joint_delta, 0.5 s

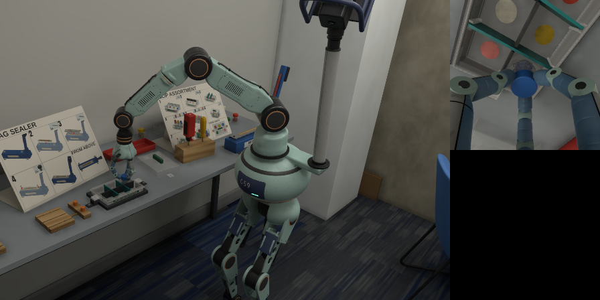R joints 37 46 84 7 43 48, 446 -354 55, 1 0 -100, 0 -100 0, 24, tips 0 -21 146, 17 10 146, -17 10 146. Torso joints 283. Base. Camera 1342 917 920, -69 -58 -43, -67 74 8

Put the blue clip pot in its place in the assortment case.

R500493502500504500512t500492500i508505500m493504500 B500500500
